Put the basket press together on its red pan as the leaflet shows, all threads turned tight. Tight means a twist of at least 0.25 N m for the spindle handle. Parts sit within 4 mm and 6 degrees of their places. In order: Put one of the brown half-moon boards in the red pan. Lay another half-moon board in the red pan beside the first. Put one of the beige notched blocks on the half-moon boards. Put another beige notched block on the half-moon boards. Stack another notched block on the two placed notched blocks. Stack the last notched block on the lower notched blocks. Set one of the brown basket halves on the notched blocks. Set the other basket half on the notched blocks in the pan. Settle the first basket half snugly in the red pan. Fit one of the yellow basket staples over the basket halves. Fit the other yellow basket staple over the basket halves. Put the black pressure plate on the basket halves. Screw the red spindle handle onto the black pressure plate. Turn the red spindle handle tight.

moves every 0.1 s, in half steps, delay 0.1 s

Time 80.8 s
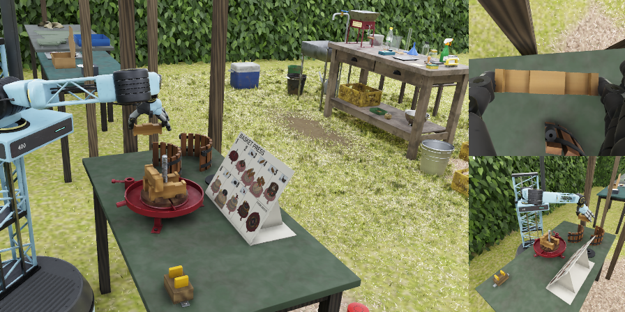C523 R405691767486587547596500529128t500424677i530601674m500575680r470597675e419606624

R537474395500532502500
R537480394500530502500i500497501r500499501
R537480394500530500500
R538482391500530500500
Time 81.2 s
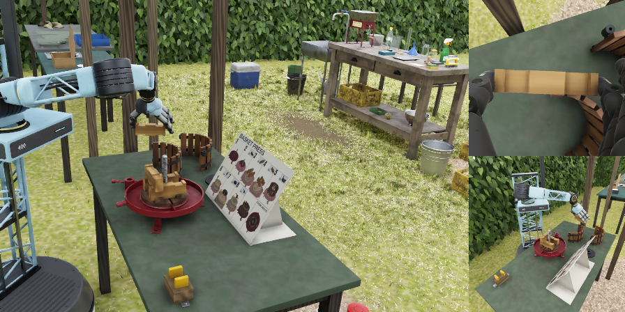C523 R413685745497587550600500506128t500423677i530596676m500574680r470595676e410595602

R536482392498532500500
R537482394498532500500
R537480395500530500500e431470417
R539480393500530500500e430478419
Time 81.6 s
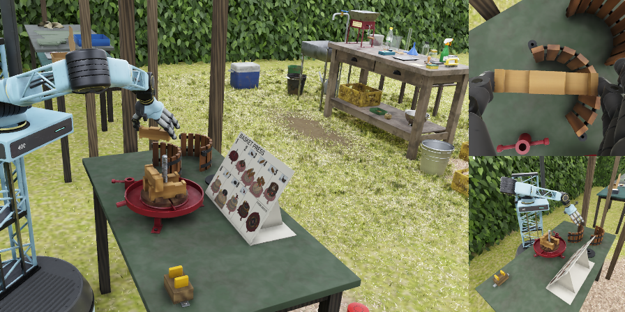C523 R421681723509587549598500482128t500423677i530595676m500574680r470595677e396586582

R539480393498532500500
R537480395498532500500
R537482395500530500500
R539482393500532500500
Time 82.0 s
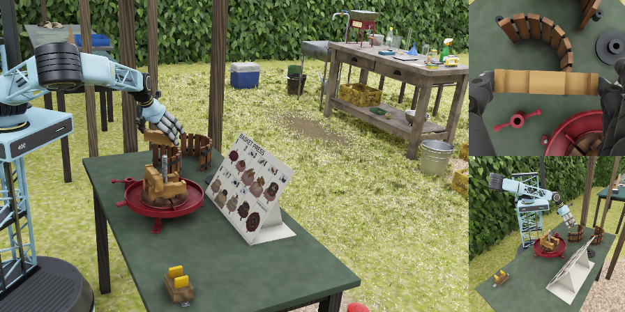C523 R429676700520587546592500460128t500423677i530595676m500574680r470595677e380580566

R539480393498532500500
R537480395498532500500
R539480395500532500500
R539480395500532500500
